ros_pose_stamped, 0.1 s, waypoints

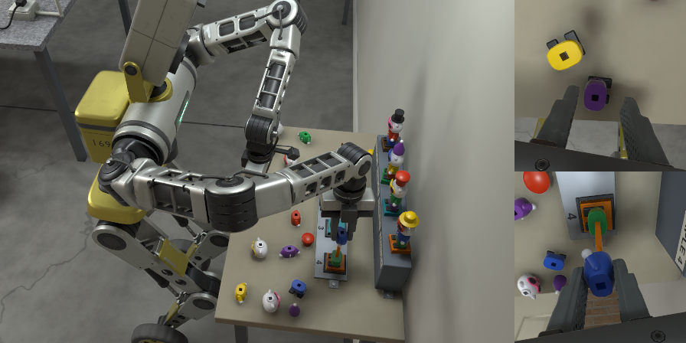R 516 -181 151, 3 -19 -98, 99 17 0, 25. L 298 -5 67, 0 0 -100, -13 -99 0, 41. Base. Camera 432 -844 1110, -11 64 -76, 99 17 0
right_pose: {position: {x: 0.5158, y: -0.1807, z: 0.1507}, orientation: {x: 0.640, y: 0.762, z: -0.065, w: 0.074}}
right_gripper: {position: 0.0253}
left_pose: {position: {x: 0.2979, y: -0.0046, z: 0.0672}, orientation: {x: -0.998, y: 0.065, z: -0.002, w: 0.000}}
left_gripper: {position: 0.0408}
base: {forward: 0.0000, left: 0.0000, turn_left: 0.000}

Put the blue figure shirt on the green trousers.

right_pose: {position: {x: 0.5171, y: -0.1744, z: 0.1487}, orientation: {x: 0.686, y: 0.721, z: -0.069, w: 0.070}}
right_gripper: {position: 0.0202}
left_pose: {position: {x: 0.2841, y: -0.0008, z: 0.0612}, orientation: {x: -1.000, y: 0.017, z: -0.002, w: 0.000}}
base: {forward: 0.0001, left: 0.0000, turn_left: 0.001}
